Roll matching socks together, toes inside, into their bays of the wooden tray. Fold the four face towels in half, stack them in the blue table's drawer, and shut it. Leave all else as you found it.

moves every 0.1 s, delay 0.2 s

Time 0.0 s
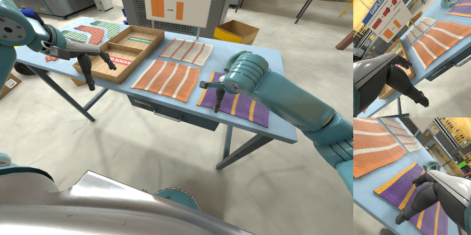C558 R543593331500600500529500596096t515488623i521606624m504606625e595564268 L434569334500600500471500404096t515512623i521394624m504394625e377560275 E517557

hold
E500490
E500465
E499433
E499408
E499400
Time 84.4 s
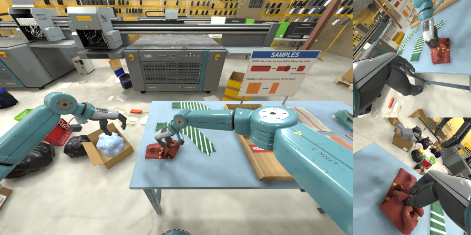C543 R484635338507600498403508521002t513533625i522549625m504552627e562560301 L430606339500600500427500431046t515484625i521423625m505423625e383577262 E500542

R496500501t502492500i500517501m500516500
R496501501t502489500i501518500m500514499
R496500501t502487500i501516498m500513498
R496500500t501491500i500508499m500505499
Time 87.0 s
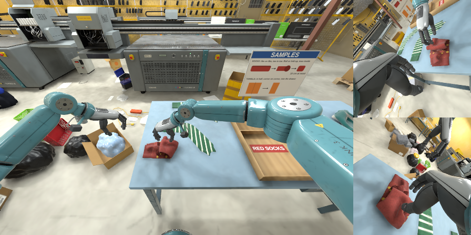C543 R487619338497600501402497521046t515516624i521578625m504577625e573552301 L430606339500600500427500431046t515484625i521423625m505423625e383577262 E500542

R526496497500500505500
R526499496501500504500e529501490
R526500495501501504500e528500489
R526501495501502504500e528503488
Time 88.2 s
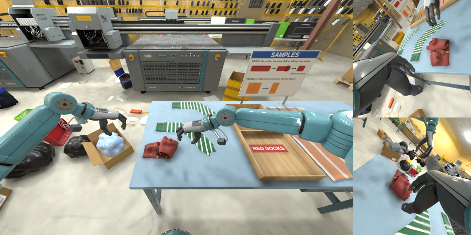C543 R512617334483598505405482524047t515516624i521578625m504577625e601554290 L430606339500600500427500431046t515484625i521423625m505423625e383577262 E500542

R496500501t500499500i500501500m500501500
R491500502500501501500
R486502503500502501500
R484504503m500501500
R483505503500501501500
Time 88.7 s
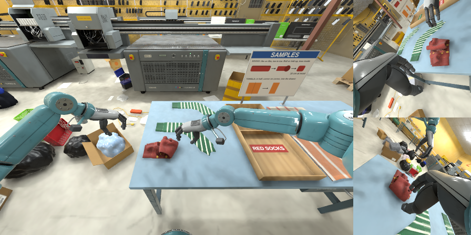C543 R510617334483598505405482525048t515516624i521578625m504578625e600555291 L430606339500600500427500431046t515484625i521423625m505423625e383577262 E500542

R483507503500502501500
R484509503
R484510502
R486512501
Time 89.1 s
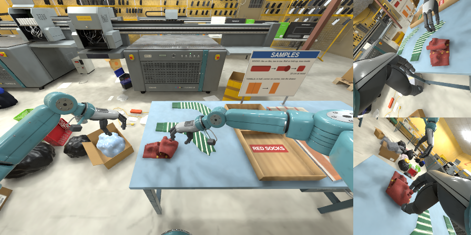C543 R503619336482598505406481527048t515515624i521578625m504579625e594556294 L430606339500600500427500431046t515484625i521423625m505423625e383577262 E500542

R489515500500501500500e488505504
R492517500e489506503
R494517500e492509501
R496518500e493511500
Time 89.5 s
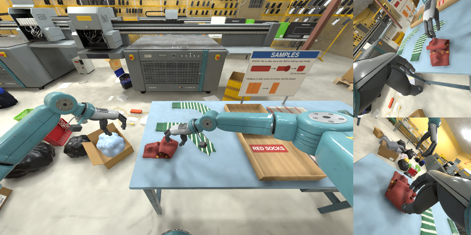C543 R496626336482598505406481528048t515515624i521578625m504579625e587559296 L430606339500600500427500431046t515484625i521423625m505423625e383577262 E500542

R497518499e494512499
R498517500e495511498
R499516500e495511498
R499512500e496508499
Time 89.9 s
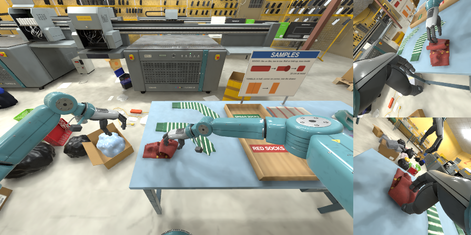C543 R495632336482598505406481528048t515515624i521578625m504579625e585563296 L430606339500600500427500431046t515484625i521423625m505423625e383577262 E500542

R499508500e498505499
R500504500e499503500
Re500501500
hold
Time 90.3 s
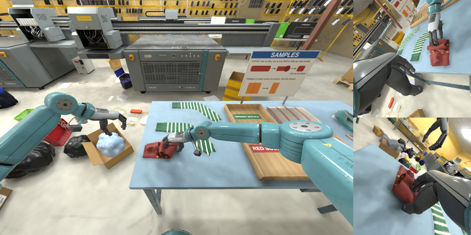C543 R494638336482598505406481528048t515515624i521578625m504579625e583567295 L430606339500600500427500431046t515484625i521423625m505423625e383578262 E500542

R500501500
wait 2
R500501500i500501500
R500502500
hold
R499502500m499500500
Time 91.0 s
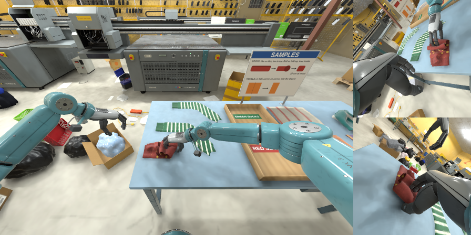C543 R494638336481598505406481528048t515515624i521579625m504579625e583567295 L430606339500600500427500431046t515484625i521423625m505423625e383577262 E500542

hold
R500502500
Rm500500501
hold
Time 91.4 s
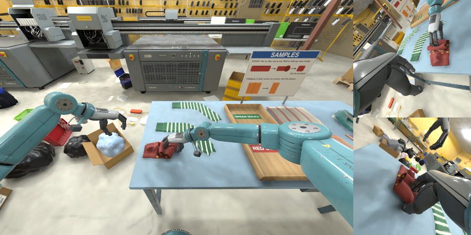C543 R494638336481598505406481528049t515515624i521579625m503579625e583567295 L430606339500600500427500431046t515484625i521423625m505423625e383577262 E500542

R500502500
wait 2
Ri499500501
R500502500500500500500t500503500i500497500m501496500
R499502501500500501500t500505500i500495500m500495500
R498502501500500502500i500494500m500495500
R498502501501500503500t500504500i500495500m500495500
R498502501501500503500t500504500i500495500m500495500
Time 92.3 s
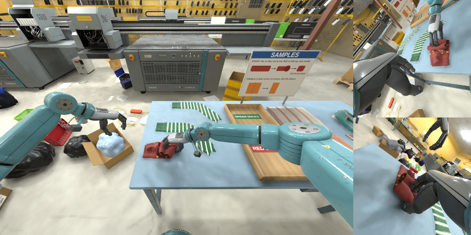C543 R494638336480598506406479528044t515517624i521577625m504576625e583568295 L430606339500600500427500431046t515484625i521423625m505423625e383577262 E500542

R498502501501500503500i500494500m500495500
R498503501501500503500t500504500m500495500
R498503501501500504500t500504500i500495500m500495500
R498503501501500505500t500504500i500494500m500495500
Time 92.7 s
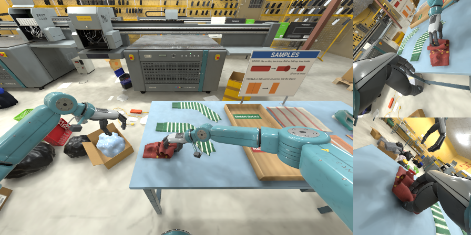C543 R492638336475597507407474527034t515522624i521571625m504571625e583571294 L430606339500600500427500431046t515484625i521423625m505423625e383577262 E500542

R498503500501500506500t500504500i500494500m500495500
R498503500502500506500t500504500i500494500m500495500
R498503500503500508500t500504500i500493499m500495500
R498503501503500509500t500504500i500493499m500495500
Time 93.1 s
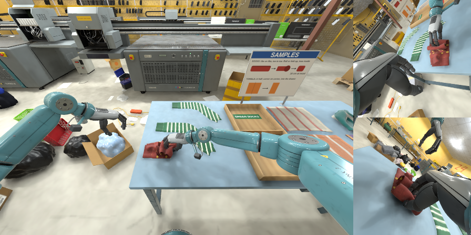C543 R491638337468594509410467527024t515526624i521565626m504565625e584576291 L430606339500600500427500431046t515484625i521423625m505423625e383577262 E500542

R499503501503500510500t500504500i500494500m500495500
R499503500503500509500t500504500i500495500m500495500
Rt500505500i500494500m500495500
R499503500500501502500t500505500i500492499m500494499
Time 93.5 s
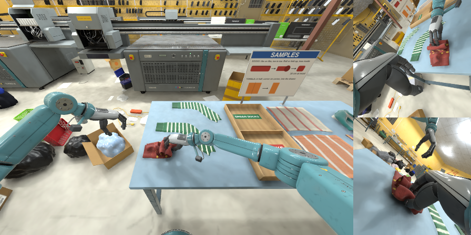C543 R490638337457589513414455525015t515529624i521559626m504560625e585586285 L430606339500600500427500431046t515484625i521423625m505423625e383577262 E500542

Rt501500500i500491499m500493499
Ri500494499m500493499
Ri499496498m500493499
Rt501510498i499491497m501496498
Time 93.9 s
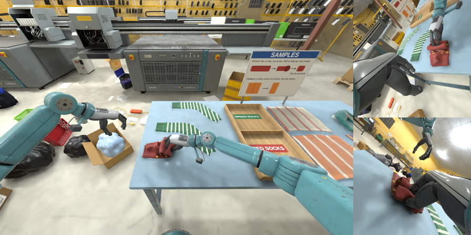C543 R490638337452587514417450525011t515530625i522555627m504556626e585589282 L430606339500600500427500431046t515484625i521423625m505423625e383577262 E500542

Rt502524492i498482492m501492495
Rt504536485i497474488m501488493
Rt505538482i496473486m501487492
Rt505536483i495474487m501487493
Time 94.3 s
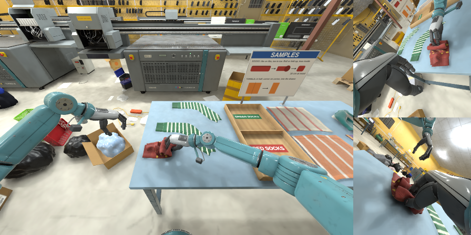C543 R490638337452587514417450525009t515530625i522553626m504555626e585589282 L430606339500600500427500431046t515484625i521423625m505423625e383577262 E500542

Rt505536483
Ri496473486m501486493
R502504500t505536483i496472486
R505504501m503486493
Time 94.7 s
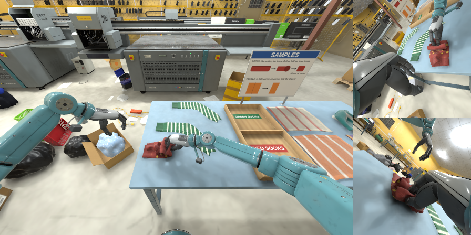C543 R490638337452587514417450525005t514533624i522553626m503555626e585589282 L430606339500600500427500431046t515484625i521423625m505423625e383577262 E500542

R509504501500499499500t506537483m504486493
R514504501
R517503501m501485493
R518502501499499499500i496472485m502484492
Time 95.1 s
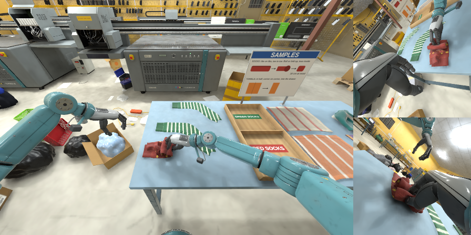C543 R491638337452587514417450524005t514533624i522552626m504555626e586590282 L430606339500600500427500431046t515484625i521423625m505423625e383577262 E500542

R517501500499497498500t506538482
R515499500499496497500i496471485
R511495500499495495500m504486493
R505490500498495493500
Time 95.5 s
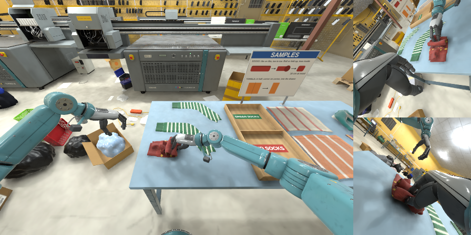C543 R498637338453587513416451523005t514533624i522552626m501553626e590589280 L430606339500600500427500431046t515484625i521423625m505423625e383577262 E500542

R499485500498495492500m504486493
R496484500498496491500e499473518
R494484499498496490500
R491485499498497490500
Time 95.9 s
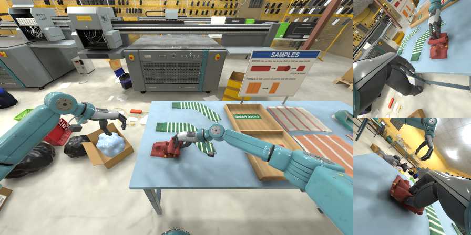C543 R501634337460591508410459517004t514532625i522551626m501552626e591583284 L430606339500600500427500431046t515484625i521423625m505423625e383577262 E500542

R488488499499497491500
R486490499499497491500t505540481
R485491499499498492500
R484492500499499493500
